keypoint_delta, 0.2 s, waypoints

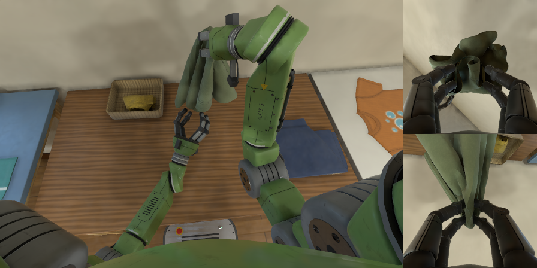R 24 343 451, -35 57 74, -93 -14 -33, 1, tips 18 -9 147, 18 7 146, -18 7 146, -18 -10 148. L -23 596 393, 32 -39 87, -83 32 45, 54, tips 18 35 146, 18 -35 147, -18 -35 147, -18 35 146. Base. Head -5 62. Camera 803, 0 88 47, 100 0 0

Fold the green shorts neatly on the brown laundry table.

R500500500496498498504499501t501528483i500461473m500462473r500541472 L502496511504498498496501502t500500500i500500499m500499500r500500500 B500500500
